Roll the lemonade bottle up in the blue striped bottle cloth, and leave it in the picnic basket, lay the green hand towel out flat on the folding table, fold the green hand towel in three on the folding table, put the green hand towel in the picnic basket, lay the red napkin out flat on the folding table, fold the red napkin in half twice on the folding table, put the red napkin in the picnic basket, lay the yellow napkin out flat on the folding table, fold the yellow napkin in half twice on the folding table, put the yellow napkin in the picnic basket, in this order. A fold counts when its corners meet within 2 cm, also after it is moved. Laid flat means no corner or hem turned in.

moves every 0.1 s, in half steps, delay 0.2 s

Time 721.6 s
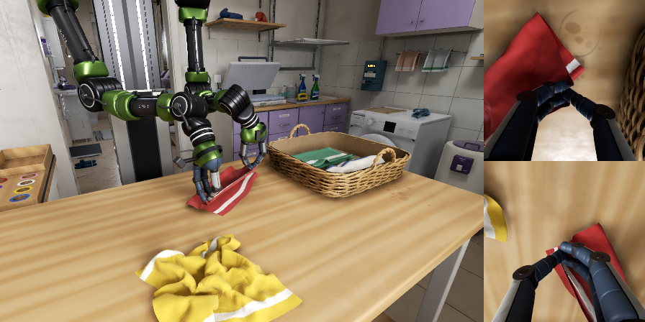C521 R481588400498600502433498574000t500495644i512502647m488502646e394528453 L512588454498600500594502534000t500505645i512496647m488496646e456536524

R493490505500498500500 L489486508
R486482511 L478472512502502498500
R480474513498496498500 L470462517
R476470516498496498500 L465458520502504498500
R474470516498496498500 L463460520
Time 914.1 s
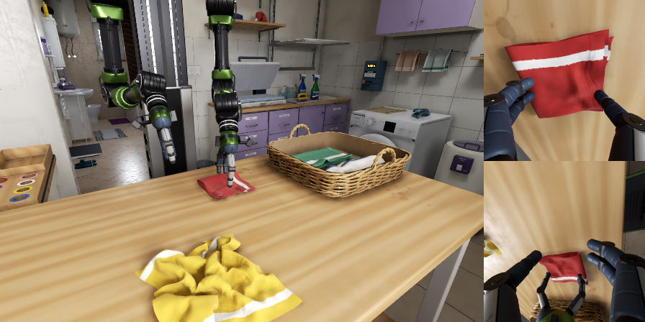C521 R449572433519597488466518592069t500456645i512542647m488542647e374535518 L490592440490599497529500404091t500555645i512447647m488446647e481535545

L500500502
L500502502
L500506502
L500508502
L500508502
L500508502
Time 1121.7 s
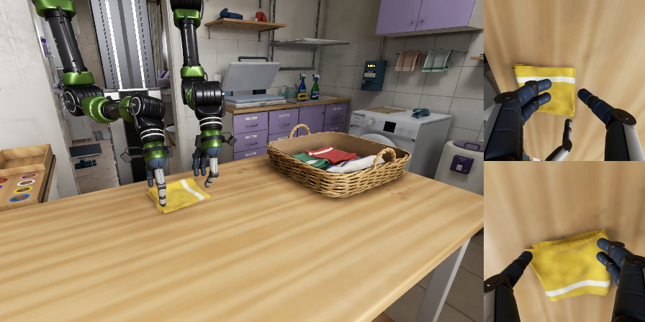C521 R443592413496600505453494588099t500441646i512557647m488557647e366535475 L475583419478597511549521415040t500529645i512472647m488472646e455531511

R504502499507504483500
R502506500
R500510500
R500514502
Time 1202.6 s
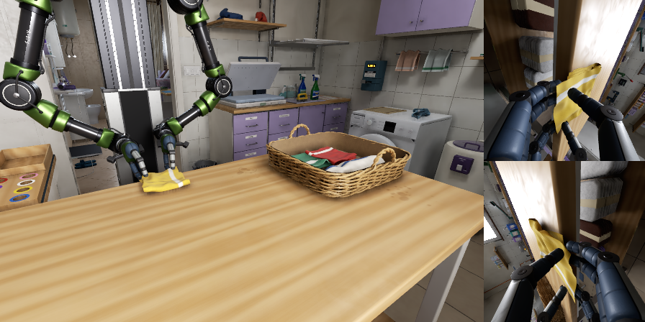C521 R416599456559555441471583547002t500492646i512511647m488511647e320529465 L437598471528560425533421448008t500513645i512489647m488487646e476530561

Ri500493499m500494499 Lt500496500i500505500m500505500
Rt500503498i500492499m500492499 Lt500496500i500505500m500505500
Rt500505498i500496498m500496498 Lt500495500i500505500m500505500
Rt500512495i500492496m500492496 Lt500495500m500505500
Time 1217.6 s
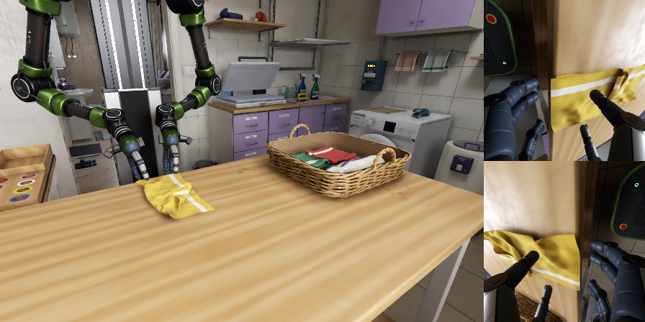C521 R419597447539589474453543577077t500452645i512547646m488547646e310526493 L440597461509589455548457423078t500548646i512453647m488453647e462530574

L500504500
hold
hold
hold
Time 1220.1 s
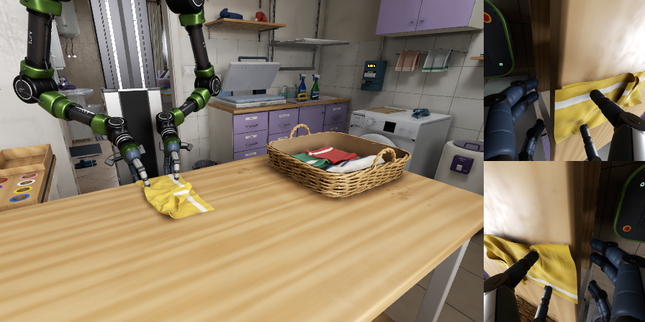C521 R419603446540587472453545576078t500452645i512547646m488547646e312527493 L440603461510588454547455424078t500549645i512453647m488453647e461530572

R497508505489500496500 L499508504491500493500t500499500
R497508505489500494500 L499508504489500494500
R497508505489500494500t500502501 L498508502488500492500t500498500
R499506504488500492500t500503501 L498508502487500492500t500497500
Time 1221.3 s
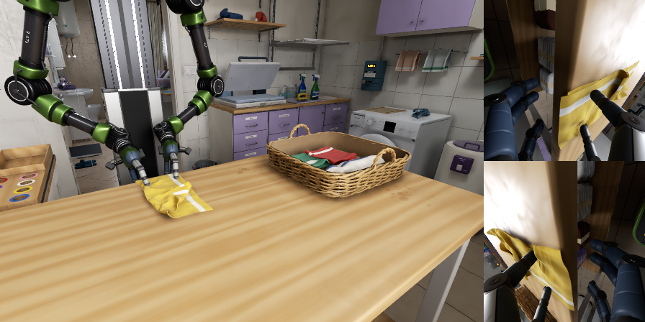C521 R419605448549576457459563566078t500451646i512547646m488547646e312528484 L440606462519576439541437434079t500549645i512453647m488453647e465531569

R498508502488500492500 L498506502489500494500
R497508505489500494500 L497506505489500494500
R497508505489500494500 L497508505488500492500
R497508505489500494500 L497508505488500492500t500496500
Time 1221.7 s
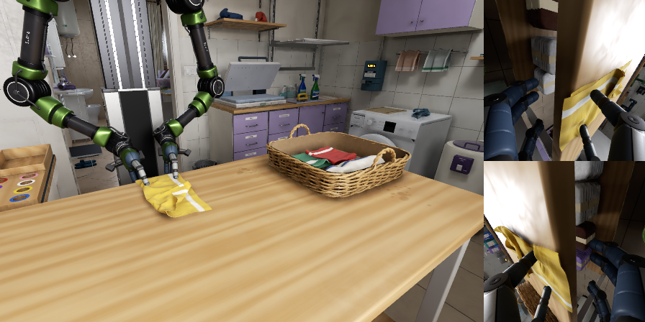C521 R419606448552571452462569561078t500452645i512547646m488547646e313528482 L440606462522571434538431439079t500549646i512453647m488453647e466531566

R497506505489500494500 L499508504489500494500
R499506504491500495500 L498506502491500495500t500495500
hold
hold
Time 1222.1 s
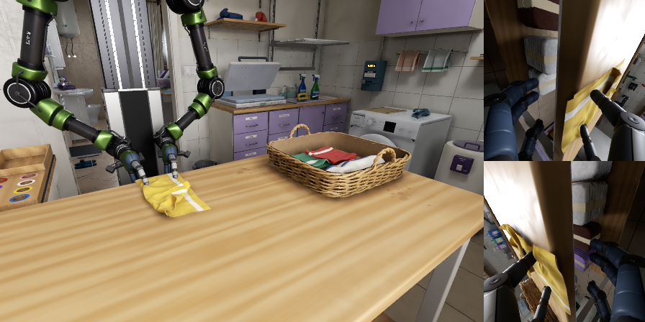C521 R418607448555565448465575557078t500452645i512547646m488547646e315529479 L439607462525566429535425443079t500549646i512453647m488453647e466532563

hold
Lt500495500
hold
R498502500500500500500
R496504503498500498500 L499504504498500498500t500495500
R495504505493500497500 L497504507495500495500
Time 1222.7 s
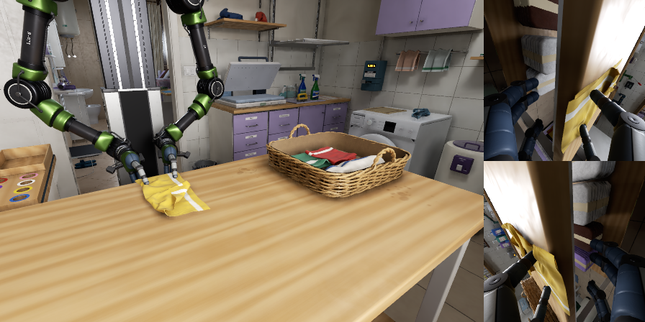C521 R418607449555564447466576555078t500452645i512547646m488547646e316529478 L439607462526564428535424445078t500549646i512453647m488453647e466532562

R495506509491500495500 L495506507491500493500
R493506509489500494500 L495506509491500493500
R494506511489500494500 L493506509489500494500t500495500
R494506511489500494500 L494506511491500493500
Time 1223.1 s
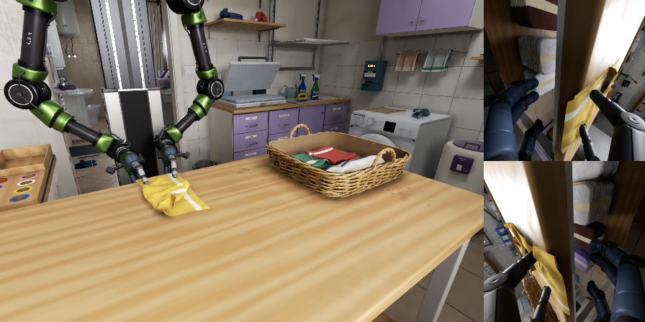C521 R418608449557561444467579552078t500452645i512547646m488547646e317530476 L439608463527561426533421448078t500548645i512453647m488453647e466533561

R494506511491500493500 L494506511491500495500
R492504512493500495500 L494506511493500495500
R492504512493500497500 L494504511493500497500
R492504513495500497500 L494504511495500497500
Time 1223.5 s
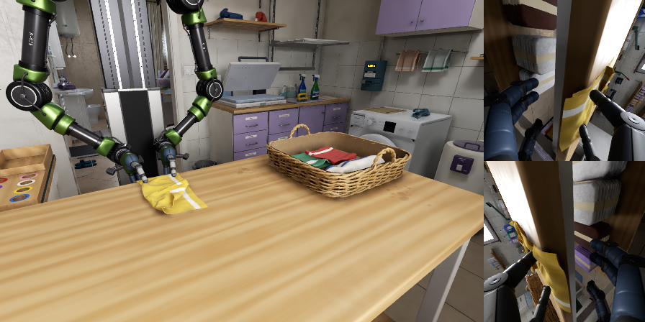C521 R417608451559555441470583548078t500452645i512547646m488547646e321531473 L438608465529555422530417452078t500548645i512453647m488453647e465534558

R492504513496500499500 L494504511
R494502511 L494504511498498498500t500496500
R492502512 L494502511
R492502512 L494502511
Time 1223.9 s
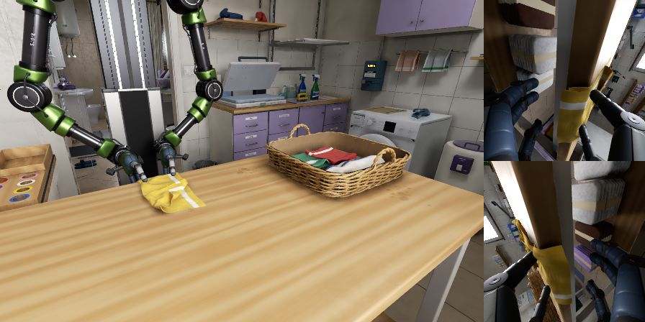C521 R416608453560552440472585545077t500452645i512547646m488547646e323531471 L437608466530553420528415455078t500548645i512453647m488453647e465534556

R492502512500502500500 L494502511
R494502511 L494502511
R495502509
Rt500504501
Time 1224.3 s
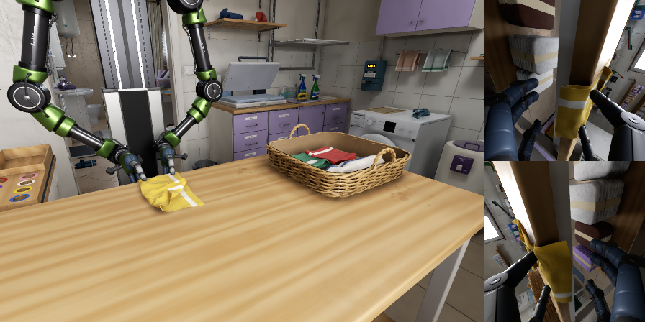C521 R414608454560552439472585545077t500452645i512547646m488547646e324531469 L436608468531552420528415456077t500548645i512453647m488453647e465534554

Lt500496501
hold
hold
Lt500496500
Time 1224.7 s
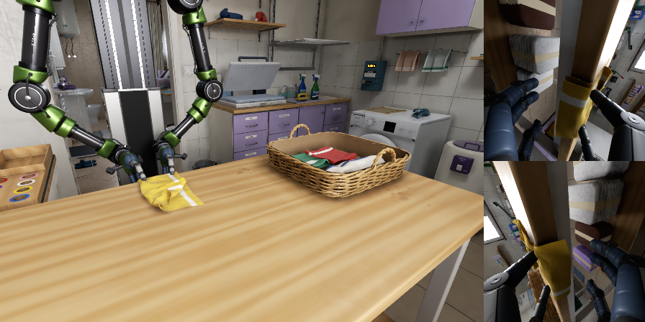C521 R414608455560551439473585545078t500452646i512547646m488547646e325531468 L436608469531552420528415456078t500548646i512453647m488453647e465534554

Rt500504500
hold
Rt500505499
hold
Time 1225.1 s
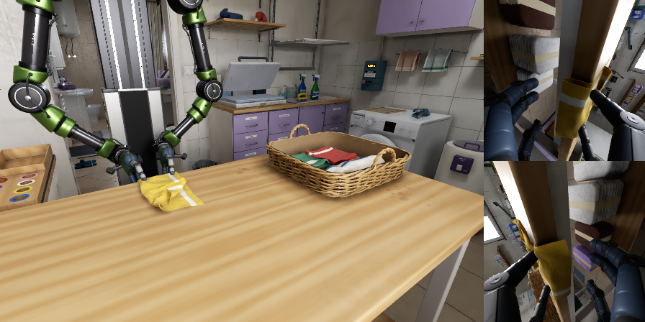C521 R414608455560551439473585545078t500452646i512547646m488547646e325531467 L435608469531552420528415456078t500548646i512453647m488453647e465534554

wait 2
Rt500504500
hold
Lt500497500
hold
R500498498 L500498500
R499492496 L502494498
R501488494 L503490495
R503488491t500502501 L505488493
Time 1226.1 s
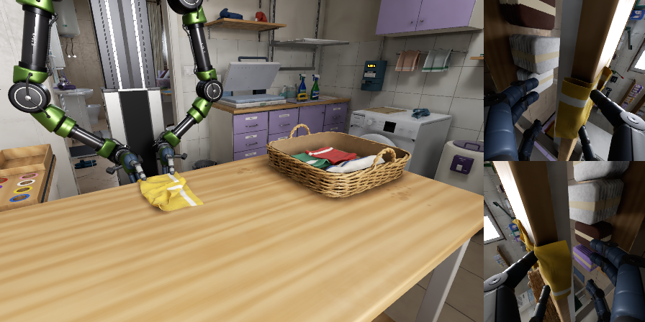C521 R414608455560552439472585545077t500452645i512547646m488547646e325531468 L435608469531552420528415456078t500548646i512453647m488453647e465534554

R506488489t500500501 L506488489t500499500
R510492486t500497500 L510492484t500502500
R513494482 L511494482
R516496477 L514496477
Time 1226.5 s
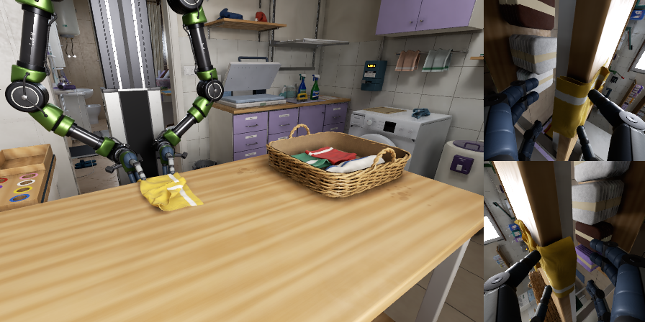C521 R415607454560552439472585545074t500455646i512547646m488547646e323531468 L436607467531552421528415455075t500545646i512453647m488453647e466534555

R516496475 L514496475t500502500
R516496475t500499500 L516498475t500501500
R516496475 L516496475
R516496475 L516496475
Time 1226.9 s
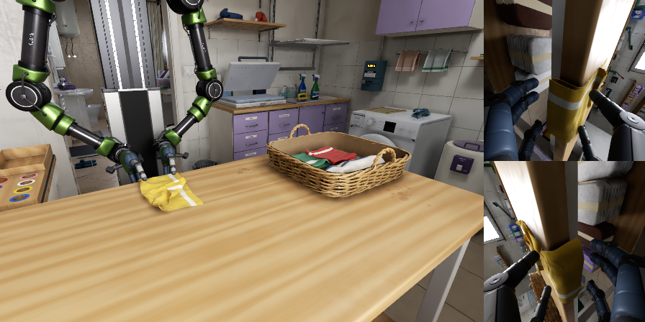C521 R417606450560552439472585545077t500453645i512547646m488547646e321531473 L438606464531552421529415455077t500547646i512453647m488453647e465534557

R513496480 L513496480
hold
hold
R500500498
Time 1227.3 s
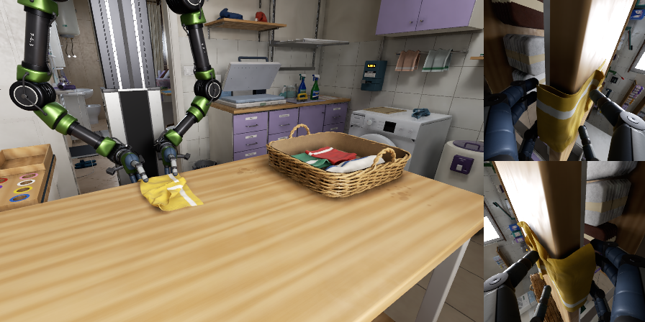C521 R419605446560552439472585545077t500452645i512547646m488547646e320531478 L441606460531552421528415455078t500548646i512453647m488453647e462534559

hold
hold
hold
R500494502t500508500i500491500m500491500 L500494500t500492500i500509500m500509500
R500490502t500512500i500488500m500488500 L500490500t500489500i500512500m500512500
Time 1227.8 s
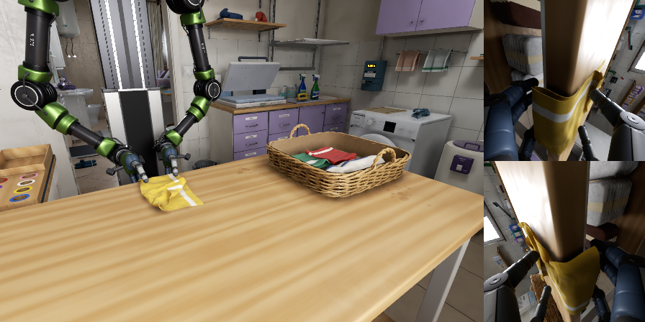C521 R420605446560552439472585545077t500452645i512547646m488547646e320531479 L441606459531552421529415455078t500548646i512453647m488453647e462534559

R500488502t500512500i500488500m500488500 L500486502t500489500i500512500m500512500
R498488502t500501500i500499500m500499500 L499486504t500499500i500501500m500501500
R497490505t500507499i500495500m500494500 L497488505t500495499i500504500m500504500
R495492507t500513498i500490499m500490499 L495492507t500496500
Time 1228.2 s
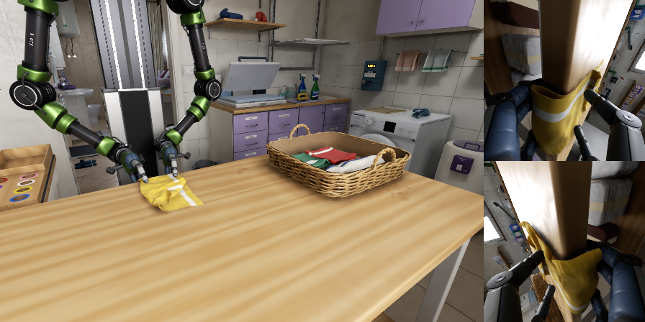C521 R420604446560552439472585545056t500463646i512536647m488536646e320531479 L441604459531552421529415455057t500538646i512464647m488464647e463534560

R492496513t500517496i500486498m500486498 L492496513t500495500i500505500m500501500
R489498518t500514497i500487498m500485498 L489498520i500503500m500503500
R486498527t500509498i500487497m500485497 L484500527t500492499i500508499m500509499
R483496529t500504500i500490498m500488498 L485500529t500486497i500512498m500514498
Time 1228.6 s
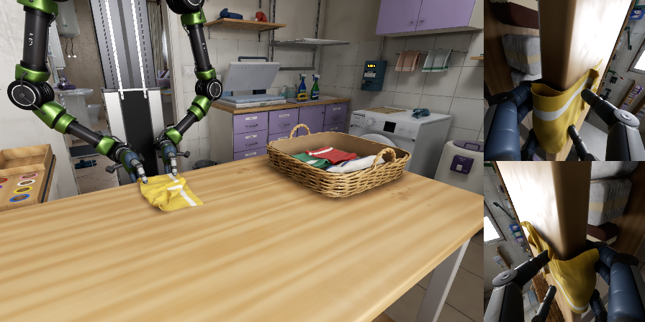C521 R419604447560552439472585545040t500475643i512531647m488534647e319531478 L441603460531552421529415455053t500534646i512465647m488463647e464533560

R483492529t500502501i500492499m500490498 L486496525t500485496i500514497m500515497
R486488523t500501501i500494499m500492499 L489490520t500505501i500501500m500501500
R490484516502500502500 L492486513502500502500
R493484509505500503500i500497500 L493482509504502501500
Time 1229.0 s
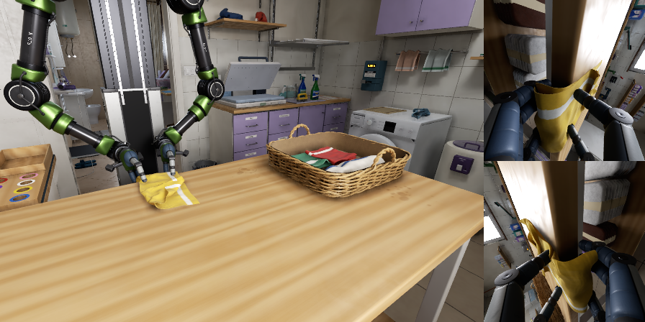C521 R417603450560551439473585545033t500476644i512528647m488525646e320530473 L438603464531552420528415456029t500521643i512475645m488476645e466533558

R495480507505500503500m500499500 L495480507505500503500
R495480507505500503500 L495480507505500503500
R495478509505500503500 L495478509505500503500
R496478511507500503500 L493478509507500503500
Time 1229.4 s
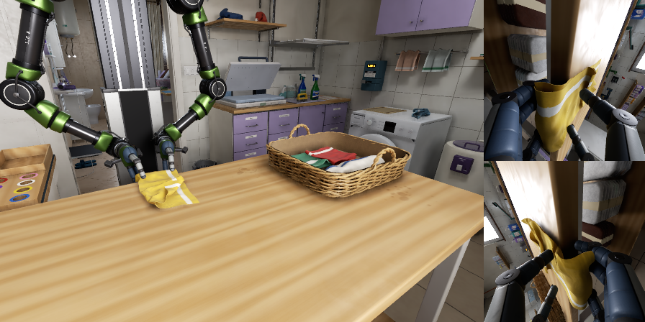C521 R416600452559553440471584546031t500476644i512524646m488524646e318529469 L437600466530554421529416454045t500532646i512469647m488470646e469532559

R495478509507500503500t500492501i500508500m500507500 L493478509
R495480507505500503500 L495480509505500503500
R497486507
R499492504
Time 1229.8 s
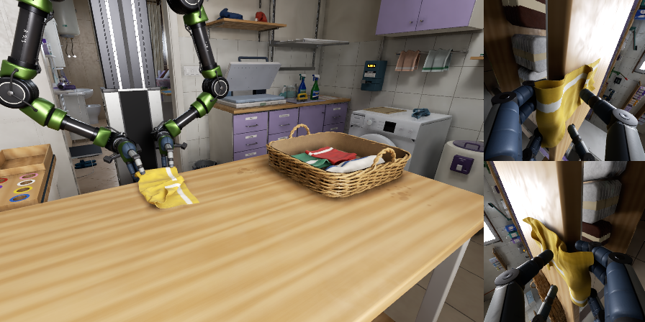C521 R415597453558556442470582549037t500472645i512526646m488526646e315528467 L436597467529557423531418451046t500532646i512469647m488470646e472531560

hold
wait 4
R499498504 L498498502
R497496507502500502500 L499496504502500500500
R495496507 L497494505
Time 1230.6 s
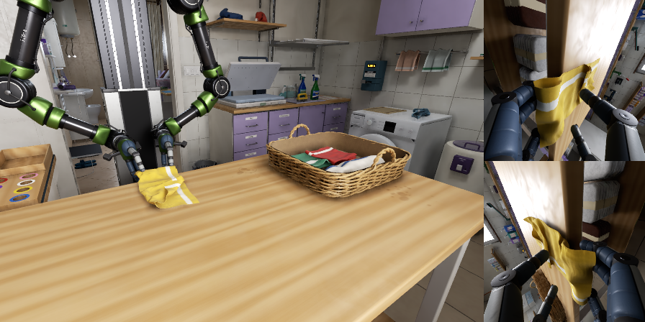C521 R415596454558557442469581550045t500468645i512531646m488530646e314527466 L436596467529558424531419451046t500532646i512469647m488470646e473531561

R495494507 L497494505
R495496509502500502500 L497494505502500502500
R495494509 L497494505
hold
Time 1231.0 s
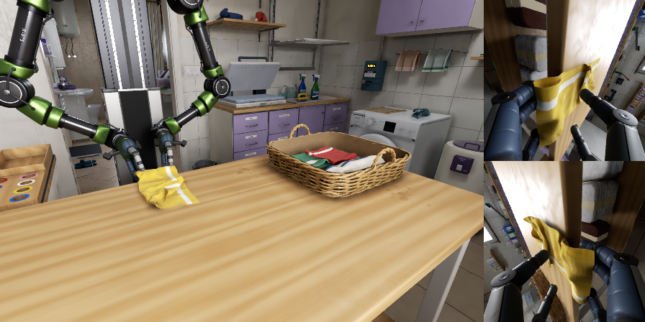C521 R414595455558558443469581550045t500468645i512531646m488530646e314527464 L436595468529558424531419450046t500532646i512469647m488470646e474531561

hold
hold
hold
hold
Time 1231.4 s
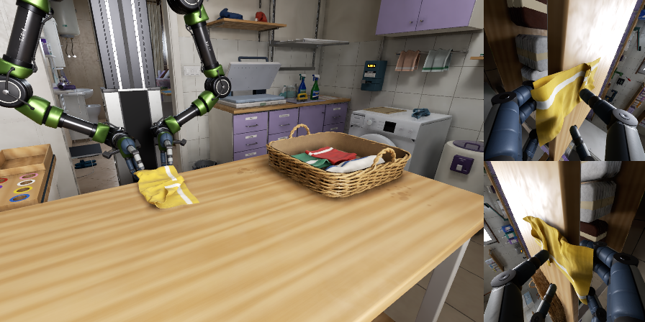C521 R414595456557559443468580551045t500468645i512531646m488530646e314526462 L435595468528559425532420449046t500532646i512469647m488470646e474530561

R498500502502500502500t500505500i500496500m500496500 L498500502502500500500t500495500i500505500m500505500
R498502502504500501500 L498502502504500501500
R498504502505500503500t500505500i500496500m500496500 L499502504505500503500t500495500i500505500
R498504502505500503500t500505500i500496500m500496500 L499504504505500503500t500495500i500505500m500505500
R499506504505500503500t500505500i500496500m500496500 L499504504505500503500t500495500i500505500m500505500
R497506505507500503500t500505500i500496500m500496500 L499504504505500503500t500495500i500505500
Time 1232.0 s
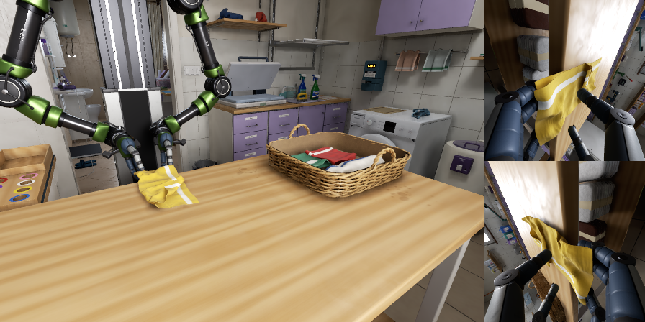C521 R413595456557560444468579552038t500473645i512528646m488527646e314526462 L435595469528561426532421448037t500528646i512474647m488474646e475530561

R497506505507500503500t500505500i500496500m500496500 L499506504507500503500t500495500i500505500m500505500
R497504505t500505500i500496500m500496500 L497506505507500503500t500495500i500505500m500505500
R499504504505500503500t500505500i500496500m500496500 L497506505507500503500t500495500i500505500
R499504504505500503500t500505500i500496500m500496500 L497504505505500503500t500495500i500505500m500505500
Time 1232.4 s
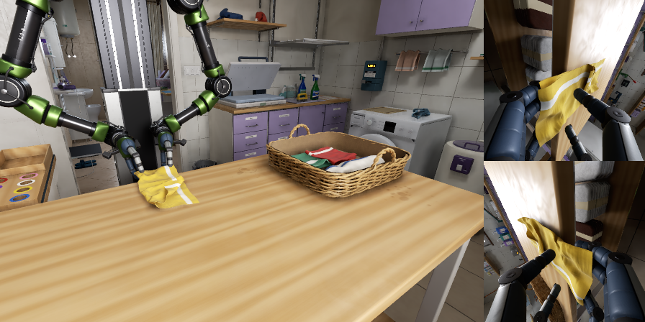C521 R413596456556563446466577555027t500478645i512524646m488523646e314526462 L435596469527563427534423446026t500522646i512479647m488479646e475530561

R497506505507500503500t500505500i500496500m500496500 L497504505505500503500t500495500i500505500m500505500
R497506505507500503500t500505500i500496500m500496500 L497504505505500503500t500495500i500505500m500505500
R497506507505500503500t500505500i500496500m500496500 L497504505505500503500t500495500i500505500m500505500
R497504505505500503500t500505500i500496500m500496500 L497504505505500503500t500495500i500505500m500505500
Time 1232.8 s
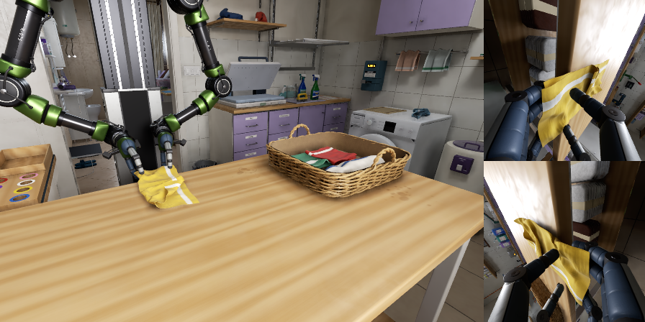C521 R413597457555565448465575557017t500484645i512519646m488518646e313526462 L435597470526566429535425443015t500516646i512485647m488484646e475530562

R497504505505500503500t500505500i500496500m500496500 L497506505505500503500t500495500i500505500m500505500
R497504505505500503500t500505500i500496500m500496500 L497506505505500503500t500495500i500505500m500505500
R497504507505500503500t500505500i500496500m500496500 L497506507505500503500t500495500i500506500m500505500
R497504507t500505500i500496500m500496500 L497504507t500494500i500506500m500505500
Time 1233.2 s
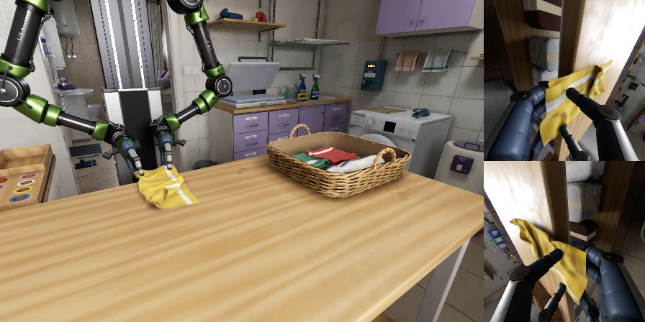C521 R412598458554568450464572559007t500490645i512515646m488514646e313525462 L434598471525568431536428441003t500510646i512490647m488490647e476530562

R497504507t500505500i500496500m500496500 Lt500494500i500506500m500505500
Rt500504500i500496500m500496500 L499502504t500494499i500507499m500506500
Ri500495500m500495500 Lt500496498i500505498m500503499
Rt500503499i500494500m500495500 Lt500489495i500510495m500508496
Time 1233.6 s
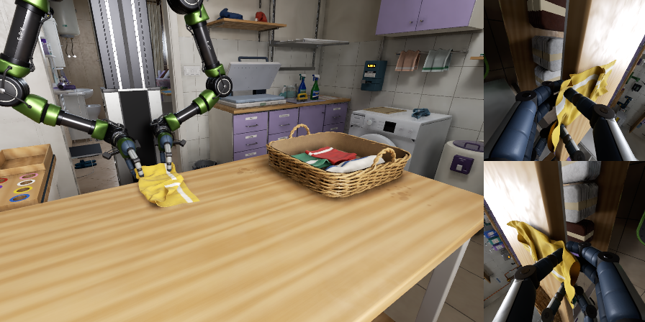C521 R412599458553570451463571560000t500495646i512511647m488510646e313525461 L434599471524570432537429440000t500507647i512493648m488493648e476530562

Rm500494500 Lt500483492i500514493m500512494
Rt500503499i500493499m500493499 Lt500480490i500517492m500515493
Ri500492499m500492499
Rt500506498i500495498m500495498
Rt500513494i500490495m500490495
Rt500519490i500486493m500486493
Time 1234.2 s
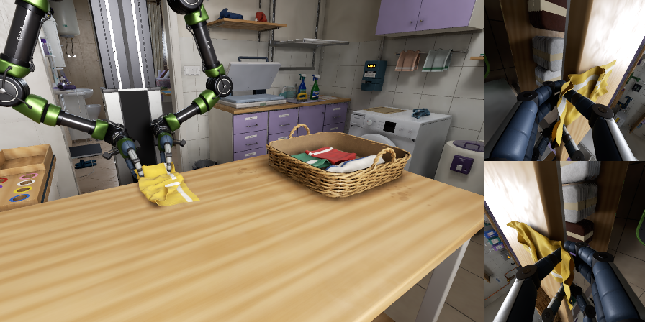C521 R412599459553570451463571560000t500494648i512507649m488506649e313525461 L433599472524570432538429440000t500506647i512494648m488495647e476530562

Rt500520489i500484492m500484492
hold
Rm500485493
R500490500502500502500 L500490500502500502500
R502480498505500503500 L502480498505500503500
R503468495507500505500 L503468495507500505500
R503462493507500505500 L503462495509500505500
R505456493509500505500 L505456495509500505500
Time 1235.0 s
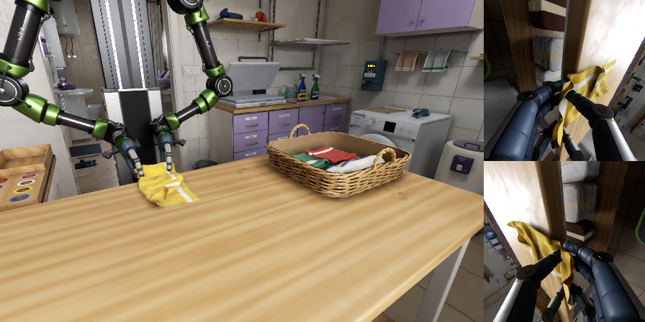C521 R412598459552570452462570561000t500495647i512507648m488506648e312525461 L434598471523571433538430439000t500506647i512494648m488495647e476529562

R505454491509500505500 L505454493509500505500
R506448489511500506500 L509450490511500506500
R508444487513500508500 L508446488513500508500
R510438484516500512500 L510438484516500512500
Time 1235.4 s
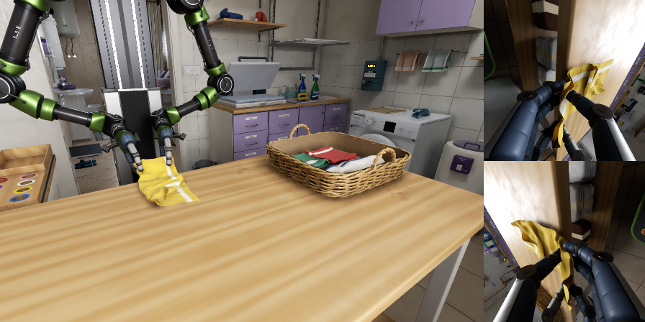C521 R412592458550574455460566564000t500495647i512507648m488506648e307523464 L434592470521575437540434436000t500506647i512494648m488495647e477528566

R512434484518500511500 L512432484518500511500
R513428482520500511500 L513428482518500513500
R513426478520500511500 L515426479518500511500
R514426475520500511500 L514426477518500513500
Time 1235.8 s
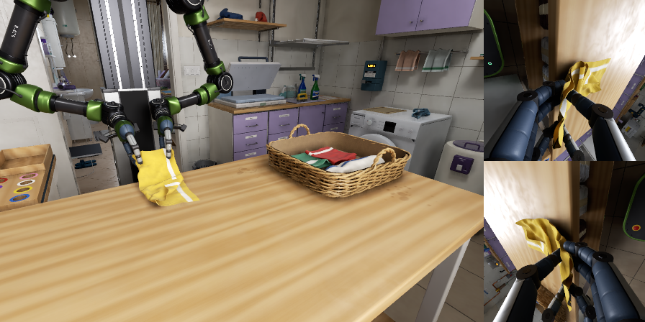C521 R414583455545580462457558569000t500495647i512507648m488506648e301521473 L435583468517581444543442431000t500506647i512494648m488495647e476527573

R516426475520500511500i500485493 L516426475518500511500
R518428473518500511500 L516428473518500513500
R517430471518498511500 L518430473518500511500
R519432468518498511500 L519434470520500513500
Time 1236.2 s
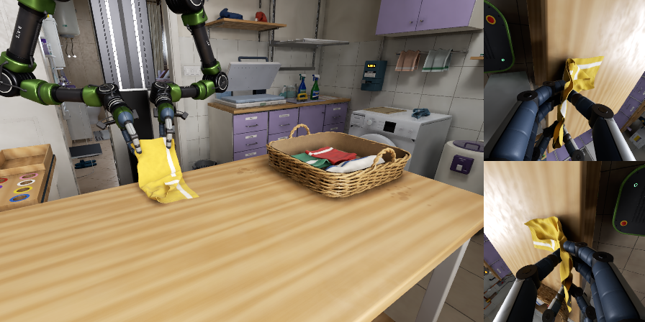C521 R416572452540587471454546576000t500495647i512507648m488506648e300521487 L438572465511587453547453425000t500506647i512494648m488495647e469527578

R519434468520498513500 L519434470520500511500
R521434468520500513500 L519434468520500513500
R519434468520500513500 L519434470520500511500
R519436470520498511500 L519436470518502511500
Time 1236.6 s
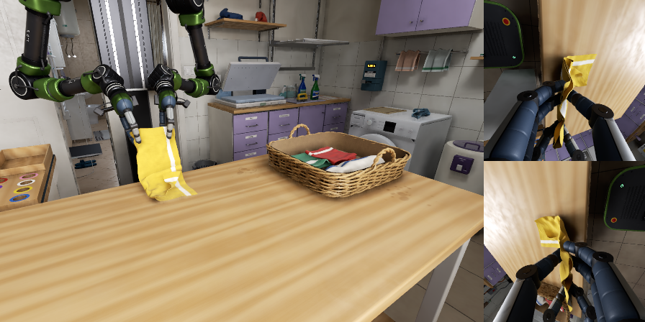C521 R418561447534592480451535580000t500495647i512507648m488506648e308525496 L440561461505593462550465421000t500506647i512494648m488495647e459530575

R518436473518498511500 L520436472518502511500
R516436475516498512500 L518436475516502512500
R514436475514498510500 L516436475516500510500
R514436475514500510500 L514436477515500508500
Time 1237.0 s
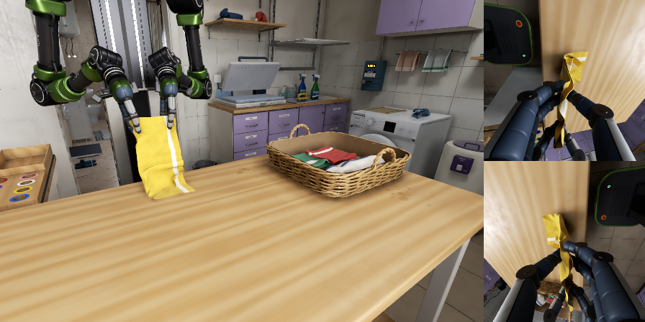C521 R422551443529595491449523583000t500495647i512507648m488506648e323531497 L443551456499596472551477417000t500506647i512494648m488495647e451534564

R514436477514500510500 L514436477513500508500
R513436478514500510500 L513436480513500508500
R513438480513500508500 L513438480513500508500
R511440482512500508500 L511440482513500508500
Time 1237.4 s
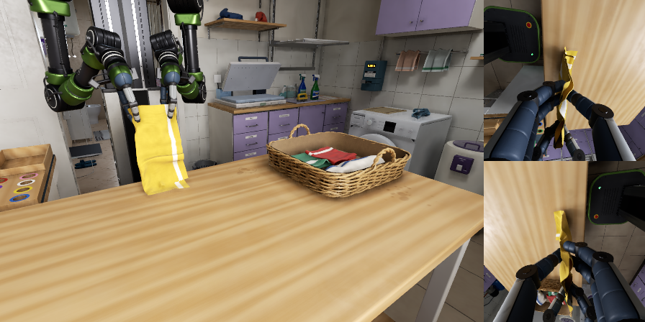C521 R424541439523597499448514584000t500495647i512507648m488506648e339535491 L445541452494598480552486416000t500506647i512494648m488495647e447536550

R510442486511500506500 L510442486511500506500
R508442488509500507500 L508442488509500507500
R507444491509500505500 L507444491509500505500
R505446491509500505500 L507446493509500505500
